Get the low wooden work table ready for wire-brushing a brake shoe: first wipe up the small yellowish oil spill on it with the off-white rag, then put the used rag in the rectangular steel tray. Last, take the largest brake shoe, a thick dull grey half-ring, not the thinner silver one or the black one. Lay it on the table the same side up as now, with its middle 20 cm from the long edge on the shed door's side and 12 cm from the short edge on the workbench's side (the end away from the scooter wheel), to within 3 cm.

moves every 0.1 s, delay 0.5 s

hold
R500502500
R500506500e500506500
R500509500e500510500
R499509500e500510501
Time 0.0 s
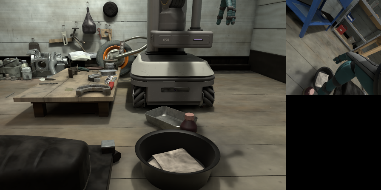C517 R560497426500600500503500400080t513490603i518589604m503590605e550410519

hold
hold
R500500500
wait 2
R492510494499506497500t500504501i500497501m500496500
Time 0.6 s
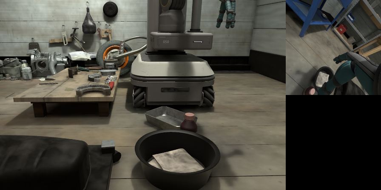C517 R560500426500600500503500400080t513490603i518589604m503590605e551412519

R483521489498512494500t500509501i500491501m500491500
R473535482496520490500t500511501i500489501m500488500
R466543478495524488500t500513500i500488500m500488500
R462549475494528487500t500508500i500493500m500493500
R460552473494529486500t500511500i500494500
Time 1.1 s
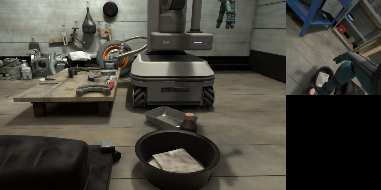C517 R560500426500600500502500400080t513490604i518588604m503589605e551413519

R459554473494530486500t500502500i500499500m500498500
R459554474494529486500t500505500i500498500m500498500
R460555475494529486500t501519497i500488499m500492499
R462556475493529486500t500499500i500499500m500498500
R464559477493530486500i500501500m500499500
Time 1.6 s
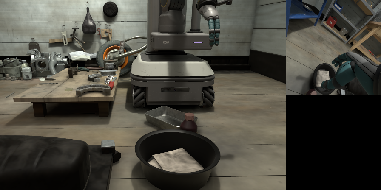C517 R548516418514599491471496404055t513507605i518573606m503575605e550420507

R467560478493529487500
R470562481495523489500
R474563482496516493500
R478562485498508496500
R483559487
